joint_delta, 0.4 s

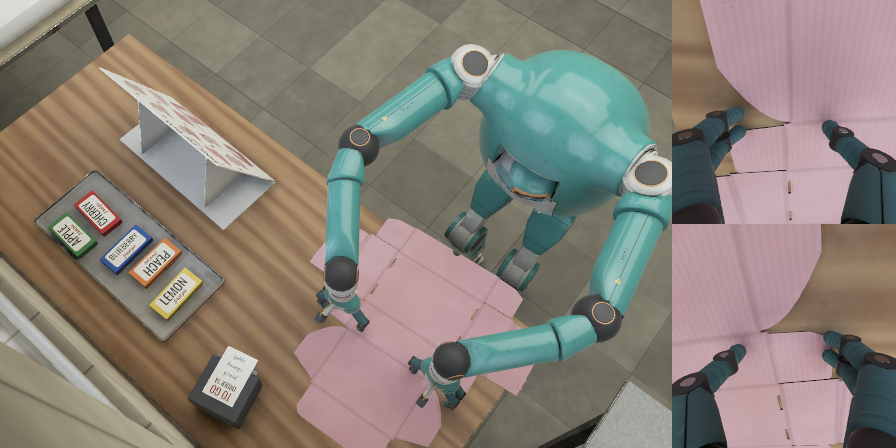R joints 107 40 -78 56 -87 83 -52, 647 -132 21, 0 4 -100, 1 -100 -4, 86, tips 0 -52 145, 12 51 147, -12 51 147. L joints 104 39 -70 57 -93 87 -50, 645 129 22, -1 -4 -100, 1 -100 4, 86, tips 0 52 145, 12 -51 147, -12 -51 147. Torso joints 397. Base. Camera 1028 189 1479, -34 -30 -89, -65 76 -1

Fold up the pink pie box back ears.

R498489503469504498480499t500500501i500500500m500500500 L506487499471498499481499t500501500i500500500m500500500 B500500500
